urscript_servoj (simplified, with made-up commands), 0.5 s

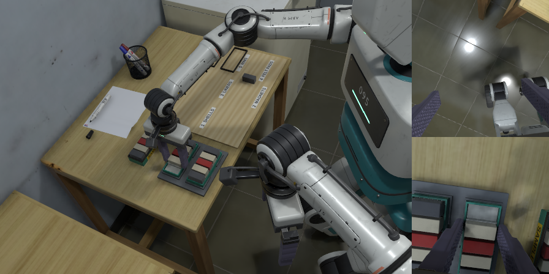R joints 91 19 -108 57 -80 76 -18, 596 -166 48, 0 0 -100, 81 -58 0, 54. L joints 127 49 -101 110 118 -98 61, 385 214 299, 0 0 -100, 0 -100 0, 128. Torso joints 305. Base. Camera 493 542 1036, 0 -62 -79, -99 13 -10
right: servoj([1.5838, 0.3301, -1.8839, 0.9942, -1.3901, 1.3196, -0.3113])
right: rq_move(147)
left: servoj([2.2093, 0.8629, -1.7553, 1.9282, 2.0628, -1.7137, 1.0635])
left: rq_move(0)
set_torso([0.305])
set_base([0.000, 0.000, 0.0000])

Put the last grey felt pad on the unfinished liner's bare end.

right: servoj([1.6646, 0.4707, -1.8811, 1.1996, -1.3960, 1.3518, -0.2534])
right: rq_move(137)
left: servoj([2.2096, 0.8619, -1.7552, 1.9283, 2.0632, -1.7138, 1.0644])
set_base([0.000, 0.000, 0.0001])
